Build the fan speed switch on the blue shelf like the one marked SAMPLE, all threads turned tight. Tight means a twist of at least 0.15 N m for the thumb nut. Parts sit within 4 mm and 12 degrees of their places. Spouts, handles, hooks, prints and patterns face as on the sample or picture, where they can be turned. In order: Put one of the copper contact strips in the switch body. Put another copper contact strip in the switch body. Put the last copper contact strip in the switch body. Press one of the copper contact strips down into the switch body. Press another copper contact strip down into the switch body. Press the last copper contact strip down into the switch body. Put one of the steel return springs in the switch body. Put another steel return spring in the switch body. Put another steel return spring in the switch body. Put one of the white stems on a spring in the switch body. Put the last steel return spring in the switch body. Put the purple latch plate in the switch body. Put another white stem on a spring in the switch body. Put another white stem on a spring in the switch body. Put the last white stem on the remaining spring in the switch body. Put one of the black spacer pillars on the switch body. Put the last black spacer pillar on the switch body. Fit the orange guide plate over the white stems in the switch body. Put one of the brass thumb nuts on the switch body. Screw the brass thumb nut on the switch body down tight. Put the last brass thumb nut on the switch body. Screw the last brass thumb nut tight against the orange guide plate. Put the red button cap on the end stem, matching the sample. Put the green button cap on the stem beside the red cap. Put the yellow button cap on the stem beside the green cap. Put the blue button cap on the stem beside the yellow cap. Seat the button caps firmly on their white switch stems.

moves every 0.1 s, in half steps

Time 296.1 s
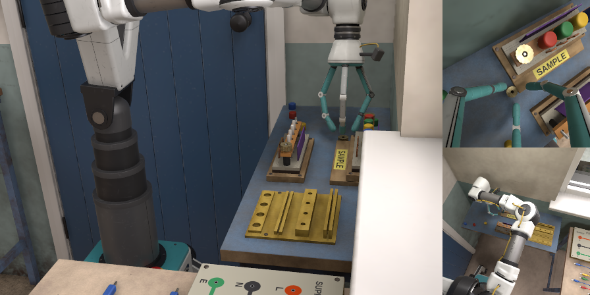C524 R563631560493596474404486476041t500473700i523514699m477514700e507537514

R498500502
hold
hold
R498508500
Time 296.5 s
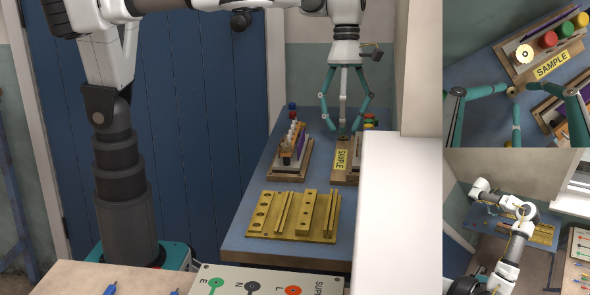C524 R563631560493596474404486476041t500473700i523514699m477514700e507537514

R498516498
R496524494e502510500
R498524494
R498518496
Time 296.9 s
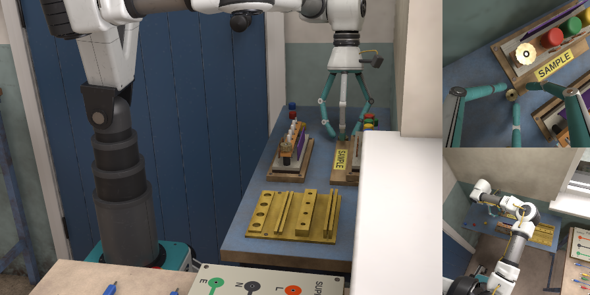C524 R563635559493596474404486476041t500473700i523514699m477514700e507538514

hold
hold
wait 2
Rt500503500m503498500
hold
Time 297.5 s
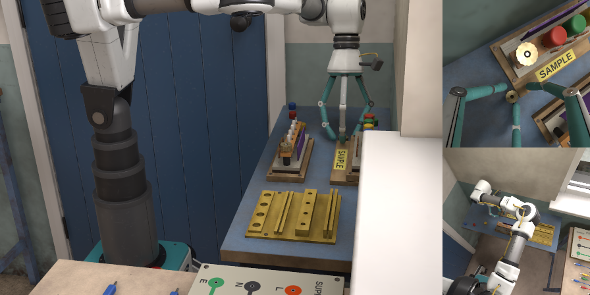C524 R563636559493596474404487476039t500475699i523514699m478513700e507538514

Rm503498500
Rt500503500m504498500
Rt500503500m504498500
Rt500503500m504498500
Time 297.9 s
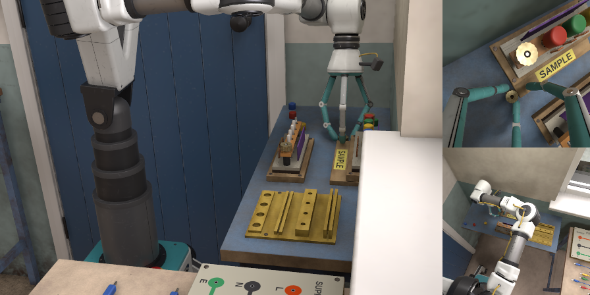C524 R563636559493596474404487476033t500478699i523514699m483510700e507538514

Rt500504500m503498500
hold
Rt500503500
Rt500504500m502498499
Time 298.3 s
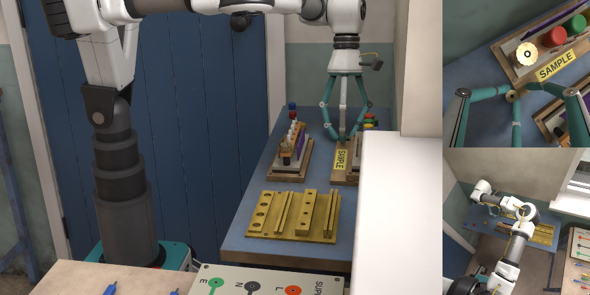C524 R563636559493596474404487476031t500481700i523514699m484510700e508538514

Rt500504500
Rt500504499m503497498
Rt500504499m503496499
Rm504495499
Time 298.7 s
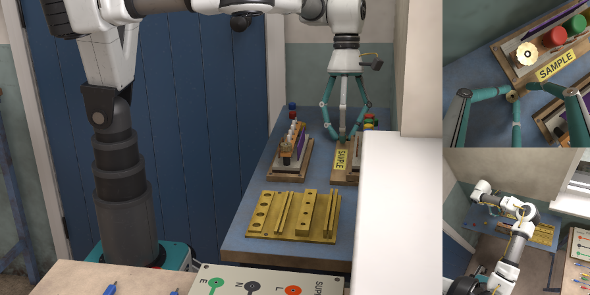C524 R563636559493596474404487476030t500482700i523514699m484510700e508538514

R498494502t500503499m504495499
R496482506
R492466508498504500500
R472448507498514500500
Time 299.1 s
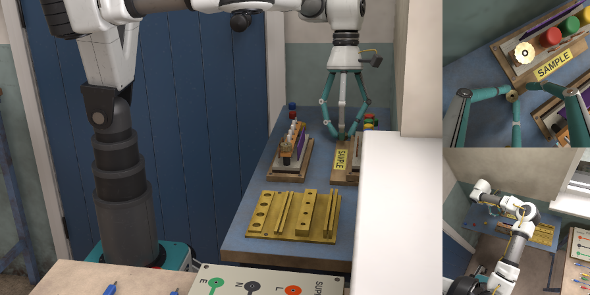C524 R562633559493596473404486477030t500482700i523514699m484509700e507537514

R448436503500528500500
R422426496500542500500
R404420491500552500500e465448447
R396420489500554502500e459444445
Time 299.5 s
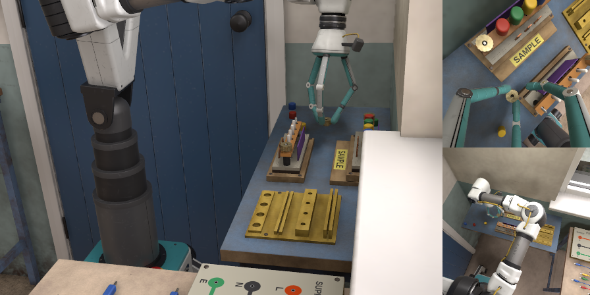C524 R550622559488596476401487498030t500482700i523514699m484509700e504531508

R398426491500554502500e457444447
R412442492500546502500
R428464494500536502500
R454490497500524502500
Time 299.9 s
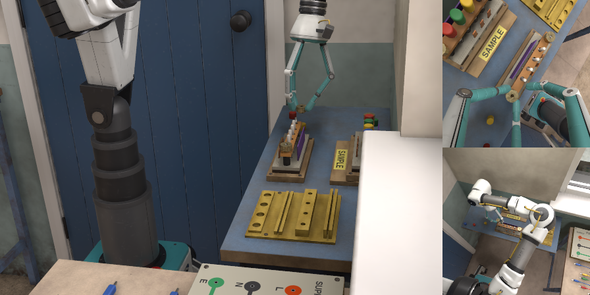C524 R537614557483596479403487520030t500482700i523514699m484509700e497523500

R472508499500514502500
R486514502
hold
hold
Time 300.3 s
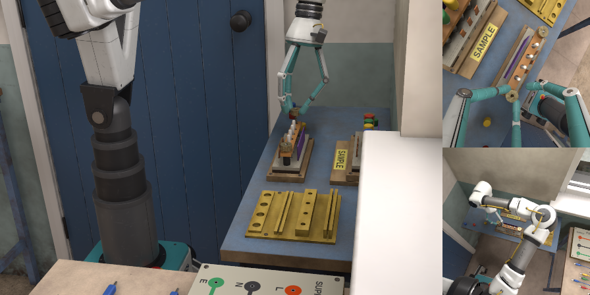C524 R534616557481596481405486526030t500482700i523514699m484509700e497524498

hold
hold
R498502502500502500500
R498504502502502500500
R498504502
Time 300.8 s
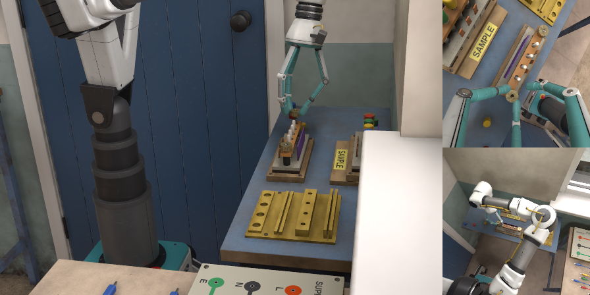C524 R534617557480596481405486527030t500482700i523514699m484509700e497524498

R498504502
hold
R498504502
R498506502
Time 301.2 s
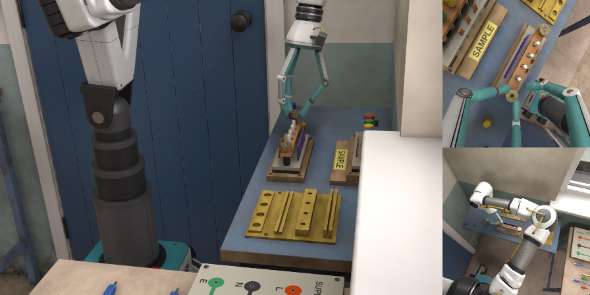C524 R534617557480596482405486527030t500482700i523514699m484509700e496525498

R498506502
R498504502
hold
hold
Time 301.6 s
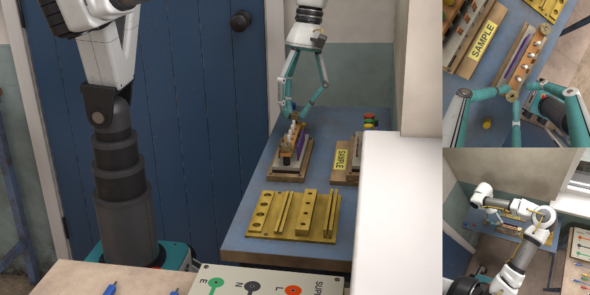C524 R534618557480596482405486527030t500482700i523514699m484509700e497525498

hold
R500504502
R500508502
R500508502
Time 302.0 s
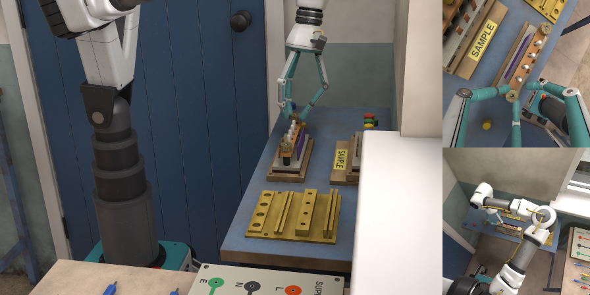C524 R534619557480596482405486527030t500482700i523514699m484509700e497526498

hold
R498500502
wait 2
Rt500498499m497502499
Rm498502499
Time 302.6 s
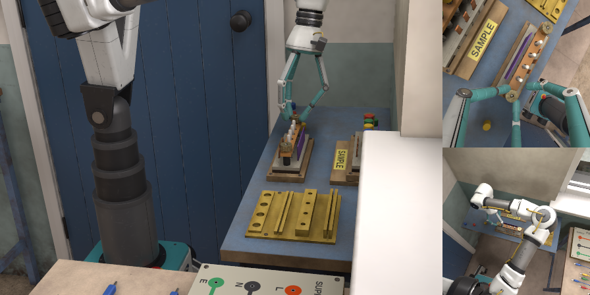C524 R534620557480596482405486527031t500481700i523514699m484509700e497526498

Rt500498499m498502499
Rt500496500m496503501
Rt500495501m496502501
Rt500494501
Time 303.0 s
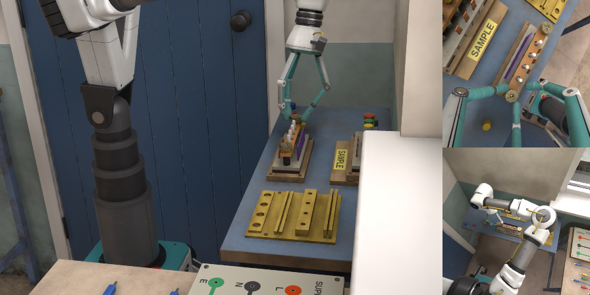C524 R534620557480596482405486527037t500477699i523514699m479513700e497526498

Rm498501500
hold
hold
hold
R498488504502500496500t500506500i496497500m505497500
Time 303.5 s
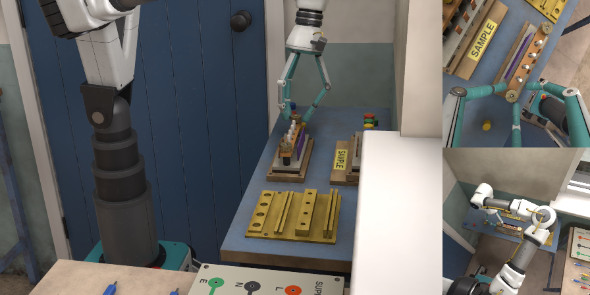C524 R534620557480596482405486527041t500473700i523514699m477513700e497526498

R498478504506500492500
R500476502514500484500t500506500i496497500e467488457
R500482502523500477500t500503499i497499499m503498499
R498490502527500471500t500501500i498499500m500499500
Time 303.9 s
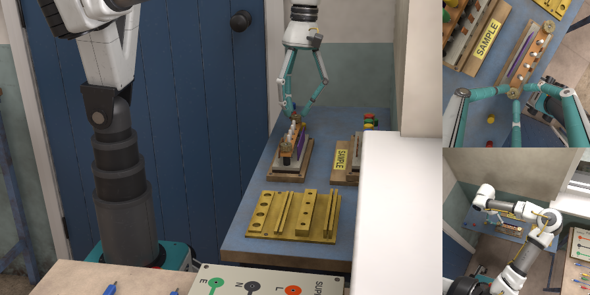C524 R534617558489599489404492526028t500480699i518511699m483510699e493525493

R498494502527492473500
R498496502521456481500m499500500
R500498504512414490500e477516469
R500500504504380496500
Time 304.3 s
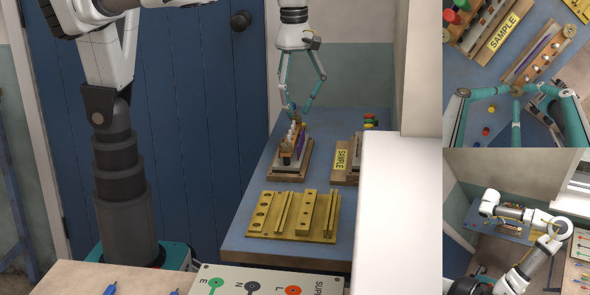C524 R535617558500600500400500499028t500480700i518510699m482510699e486527484

R500500504500364500500
R498502502498358500500e498518492
R500502502500364500500
R498508502500400500500
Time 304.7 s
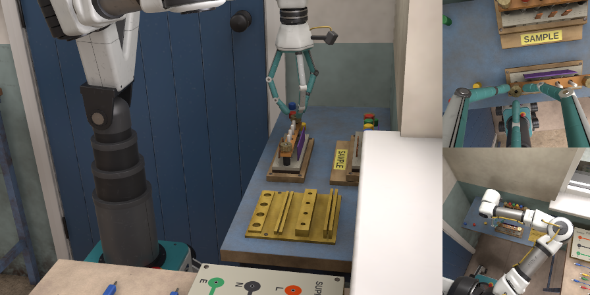C524 R535618558501600500427500431028t500480700i518510699m482510699e486529483

R498512502500442500500
R498516502
R498514502
hold
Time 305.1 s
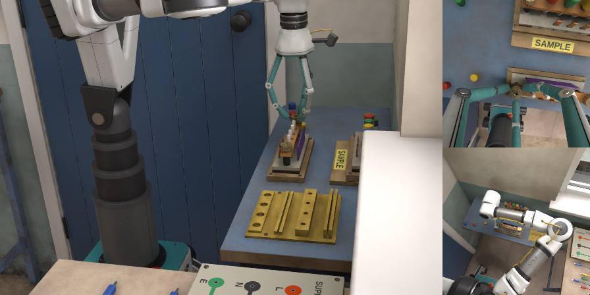C524 R535620558501600500440500420028t500480700i518510699m482510699e486532482

hold
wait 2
Rt500506500i496498500m504498500
hold
Rt500506500i496498500m504498500
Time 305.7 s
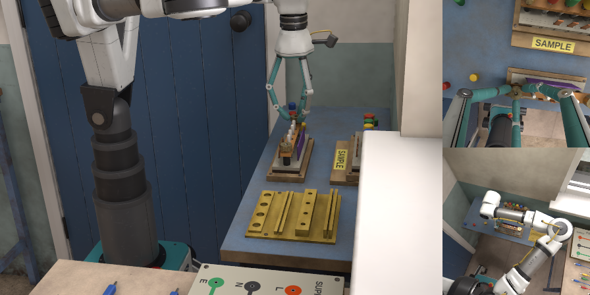C524 R535620558501600500440500420022t500483700i515509699m485509699e486532482

Rt500500499i496498500m504498500
Rt500505498i496497498m504498498
Rt500512496i488493495m512493495
Rt500518494i481489492m519489492
Rt500519494i480489492m520488492
R498498502500524500500
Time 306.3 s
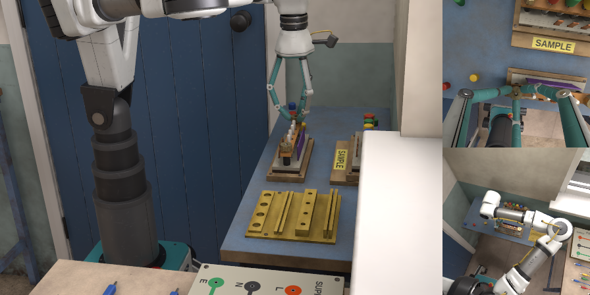C524 R535621558501600500440500420018t500485699i513507699m487508699e486532482

R498498502500566500500e500490504
R498498502500608500500t500517494
R498498502500632500500i480490492
R498498502500642500500e500494502
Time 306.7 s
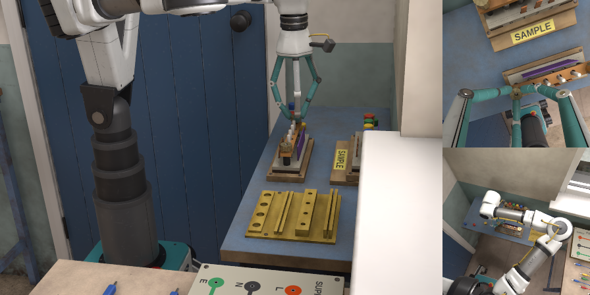C524 R535621558500600500407500464017t500485699i513507699m487508699e486531483

R498498502500646500500
R498498502500648500500m520487491e500488504
R498498502500648500500
R498498502500648500500e498486502
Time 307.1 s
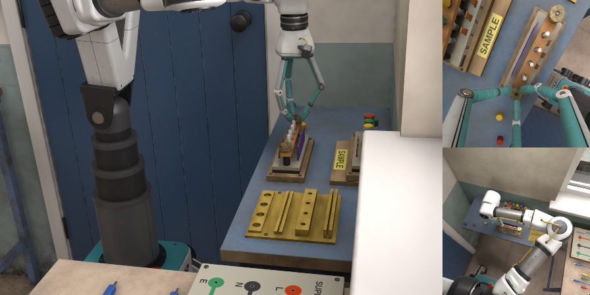C524 R535621558500600500405500533017t500486699i513507699m487508699e486529483

R498498502500648498500
R500498502500650498500
R500498504500650498500i480490492m519486492e500488504
R500498504500650500500
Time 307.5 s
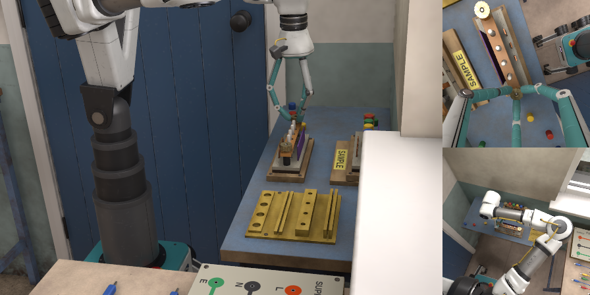C524 R535621558500600499468501595017t500486699i513508699m487508699e486527484

R500498502500648500500
R500498502502648500500e496486500
R500498502502648498500
R500498502500648498500
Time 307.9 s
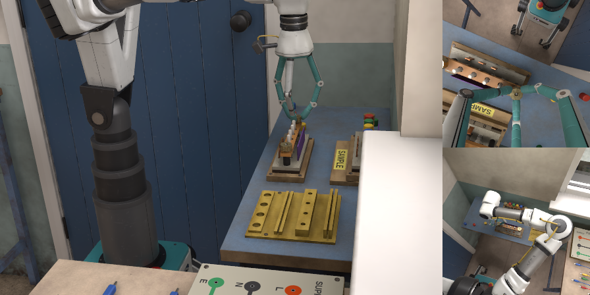C524 R535621558500600500547500588017t500486699i513508699m487508699e486525485

R500498502500648498500e500486506
R500498502500648500500
R500498502500648500500
R500498500500650500500t500516495m520486491e498486504
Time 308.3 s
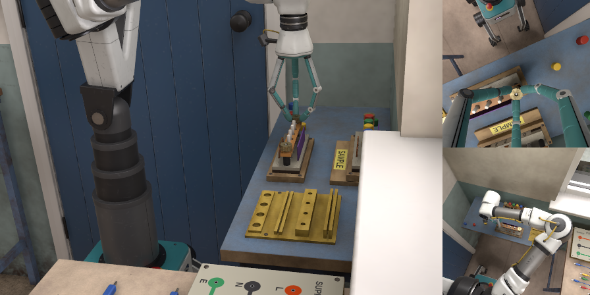C524 R535621559500600500593500537017t500486699i513508699m486508699e486523486

R500498500500650498500
R500498500500650498500e496482504
R500498500500648498500
R500498500500648500500e498482506
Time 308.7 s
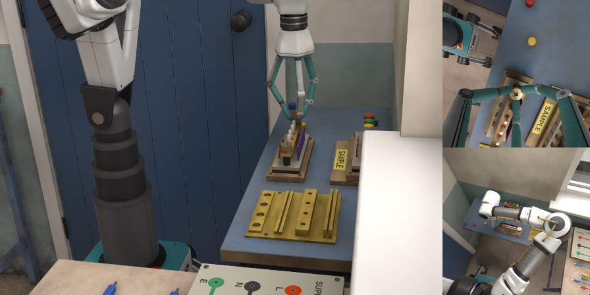C524 R535621559500600500586500449017t500485699i513507699m487508699e486520487

R500498500500648500500i479491492
R498498500500648498500e498480508
R498498500500648498500
R498498500500624498500
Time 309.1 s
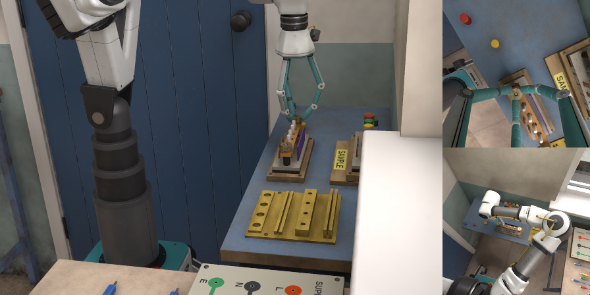C524 R535621559500600499523499403017t500485699i513508699m486507699e486517488

R498498500500582500500
hold
hold
hold
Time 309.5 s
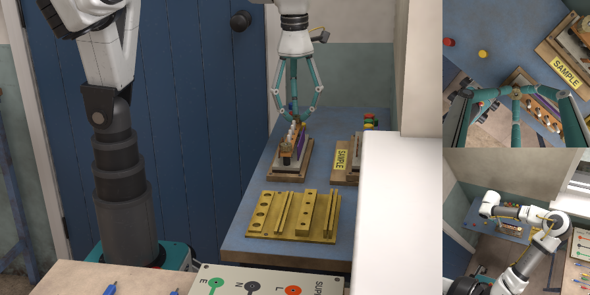C524 R535621559500600500497500400017t500485699i512508699m486507699e486516488

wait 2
Rt500508497i490495496m510493496
Rt500500499i500500501m500500501
Rt500499500i501500500m499500500
Rt500499500i501501500m499501500
Rt500499500i501501499m498501499
Rt500498500i502502500m498502500
Ri502502500m498501500
Ri501501500m499501500
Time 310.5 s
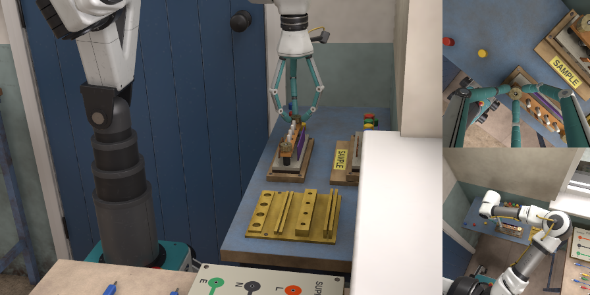C524 R535621558500600499497499400026t500480699i516510699m482509699e486516488

Rt500499500
Ri501500500
R498494504500492500500
R498486504500480500500e496496498
R498484502500452500500e494496496
R500486502500416500500e494502492
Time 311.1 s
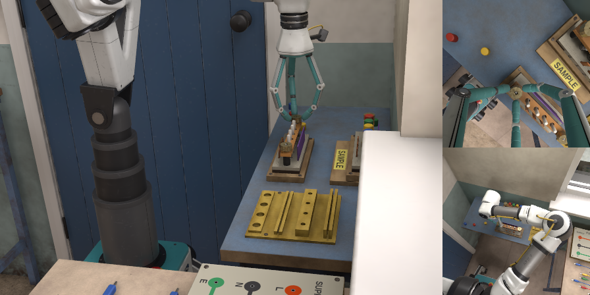C524 R535620558500600500507500400027t500480699i517510699m482510699e485515488

R498492502500386500500
R500496502500370500500
R498498502498362500500e500524488
R498498502498360500500
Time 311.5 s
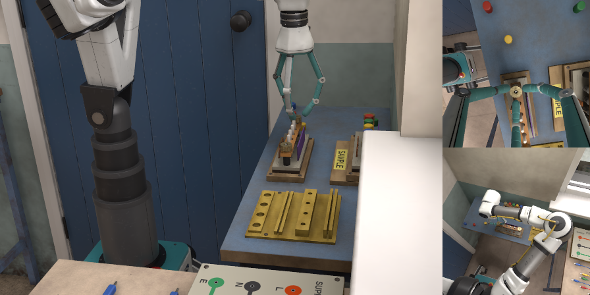C524 R535619558500600500566500425027t500480699i517510699m482510699e485518487

R498498504498358500500e502522492
R500498504500358500500
R500498502500358500500e498518490
R498498502500358502500
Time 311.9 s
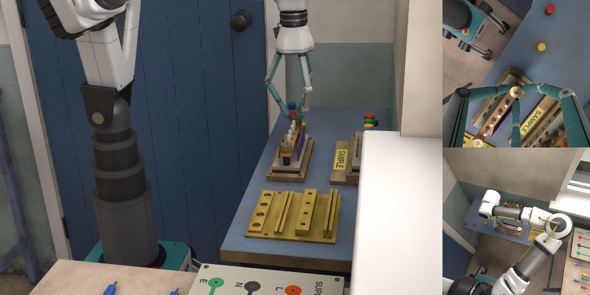C524 R535619559501600500600499492027t500480699i517510699m482510699e485521485

R498498502498358500500
R498498502498358500500e500520492
R498498502498358500500
R500498502498358500500e500512496
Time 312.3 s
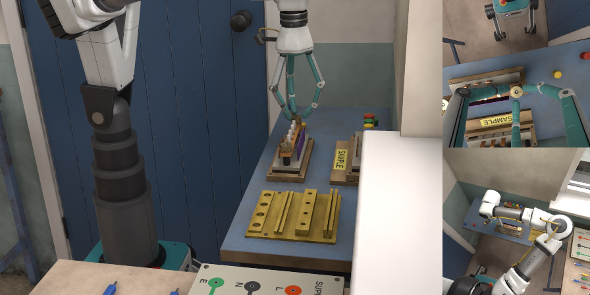C524 R535619558501600500577500564027t500480699i517510699m482510699e486524485

R500498502498358500500
R498498502498358500500
R498498504498358502500
R498498504498358502500e500514494
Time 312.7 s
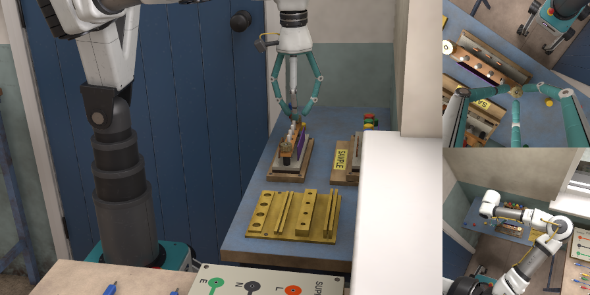C524 R535619558501600500519500598027t500480699i517510699m482510699e486526484

R500498502498358502500
R500498502500358500500
R498498502500358500500e498514494
R498498502500358500500
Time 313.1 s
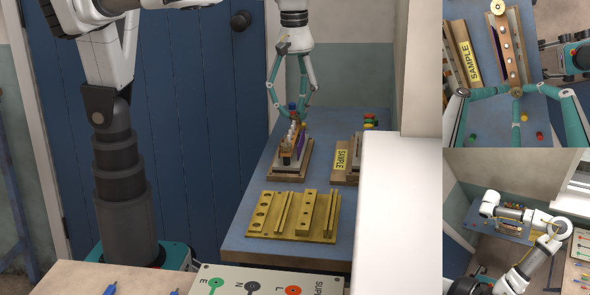C524 R535619558500600500437500578027t500480699i517510699m482510699e486528483

R498496502498358500500
R498496502498358500500e498514494
R498498502498358500500
R498498502500358500500e498512496
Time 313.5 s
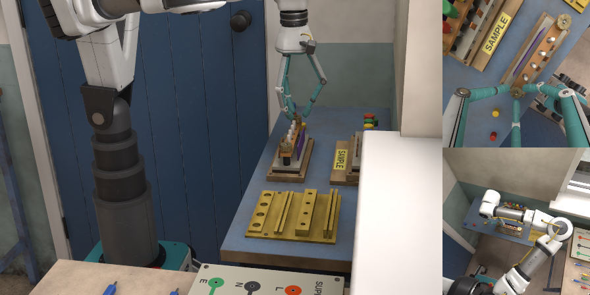C524 R535619558500600499401501511027t500480699i517510699m482510699e486530483

R498500504500358502500
R500498502500360500500e498510496
R500502502500374500500
R500508502500402500500
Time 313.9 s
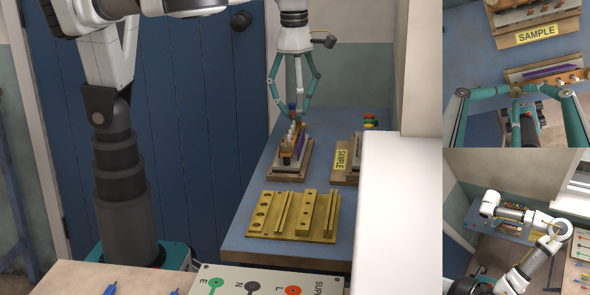C524 R535619558500600500420500440027t500480699i517510699m482510699e486532482

R498512502498436500500
hold
hold
hold
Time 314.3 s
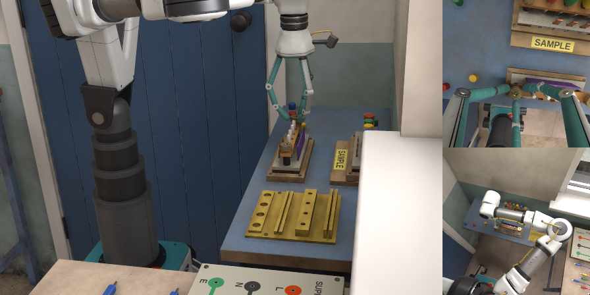C524 R535621558500600499439500420027t500480699i517510699m482510699e487533482

R498498502500498500500
hold
hold
hold
Rt500505500i497498500m504498500
